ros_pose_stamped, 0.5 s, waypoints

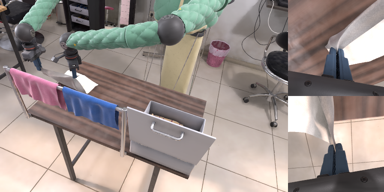R 881 -396 902, -3 10 -99, 92 39 2, 2. L 790 -211 897, 0 -1 -100, -49 -87 0, 3. Camera 1330 587 1653, -62 -38 -69, -60 80 10
right_pose: {position: {x: 0.8809, y: -0.3956, z: 0.9021}, orientation: {x: -0.550, y: -0.834, z: -0.036, w: 0.041}}
right_gripper: {position: 0.0020}
left_pose: {position: {x: 0.7902, y: -0.2113, z: 0.8975}, orientation: {x: 0.967, y: -0.255, z: 0.002, w: 0.002}}
left_gripper: {position: 0.0026}

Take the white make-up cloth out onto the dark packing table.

right_pose: {position: {x: 0.7528, y: -0.4063, z: 0.8622}, orientation: {x: -0.524, y: -0.827, z: -0.165, w: -0.116}}
right_gripper: {position: 0.0045}
left_pose: {position: {x: 0.7244, y: -0.2042, z: 0.8558}, orientation: {x: 0.961, y: -0.253, z: 0.093, w: -0.058}}
left_gripper: {position: 0.0048}
